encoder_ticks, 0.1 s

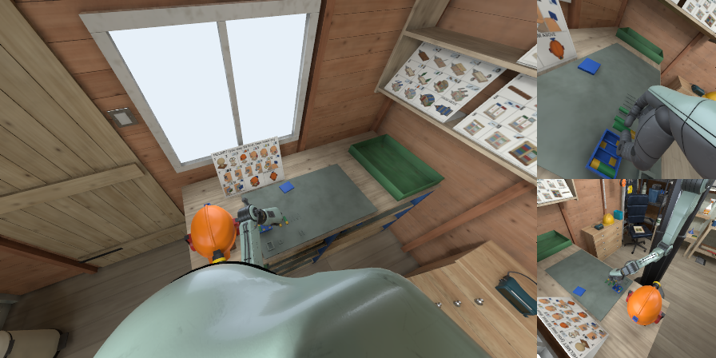R joints 28 0 97 -33 -83 79, 426 -299 86, 11 0 -99, -25 -97 -3, 2, tips 22 40 129, 25 68 131, 8 54 76, -13 51 67. Torso joints 787. Base. Head -36 52. Camera 91 -44 981, 50 -36 -78, -59 -81 0
2364,2043,3152,1670,1099,2947,2,22,40,129,25,68,131,8,54,76,-13,51,67,787,0,0,2048,1640,2636

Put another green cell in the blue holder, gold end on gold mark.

2298,2034,3130,1644,1091,3019,0,23,46,127,26,64,129,8,54,76,-13,51,67,787,0,0,2048,1642,2636
